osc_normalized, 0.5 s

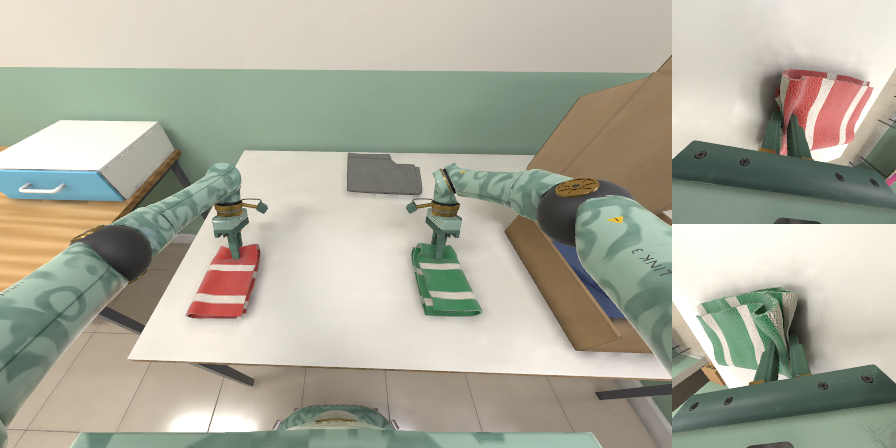R 519 -292 22, -45 -1 -89, 89 -1 -45, 15. L 519 285 22, -46 0 -89, -89 2 46, 10. Base. Head 0 49. Camera 154 0 565, 66 0 -75, 0 -100 0

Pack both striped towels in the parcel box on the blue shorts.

[-0.027, 0.002, 0.120, -0.001, -0.035, 0.005, 0.86, -0.023, -0.002, 0.122, 0.005, -0.040, 0.002, 0.91, 0.000, 0.000, 0.000, 0.000, 0.000]
